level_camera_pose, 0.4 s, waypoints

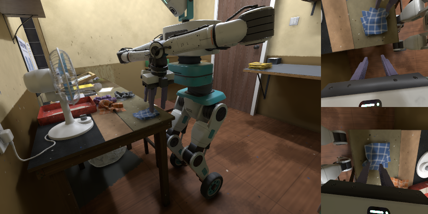R -86 301 856, -22 97 -14, -91 -25 -34, 34. L -31 270 651, -11 98 17, 85 0 53, 50. Base. Camera 1134, -2 38 93, 100 6 0
R479575464478597486409475466034 L492568413489598517585500553050 B500500500

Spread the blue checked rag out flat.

R462576465500600500400500504034
